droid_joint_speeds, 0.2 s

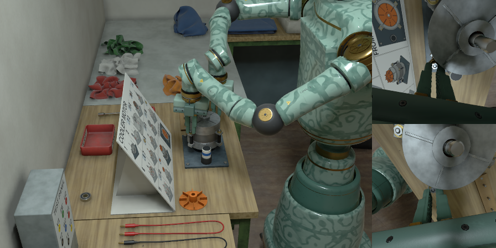R joints 93 17 -103 97 111 -91 33, 439 -34 117, -1 1 -100, 96 -27 -1, 9. L joints 64 10 -54 76 97 -132 -8, 539 73 117, 2 0 -100, -96 26 -2, 9. Torso joints 328. Base. Camera 634 1354 946, -5 -84 -53, -100 7 -1

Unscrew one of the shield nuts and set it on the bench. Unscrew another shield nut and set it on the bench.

[0.04, 0.00, -0.05, 0.04, -0.03, 0.06, 0.36, 0.78, -0.01, -0.02, 0.02, -0.02, -0.01, 0.00, -0.38, 0.78, 0.000, 0.000, 0.000, 0.00]
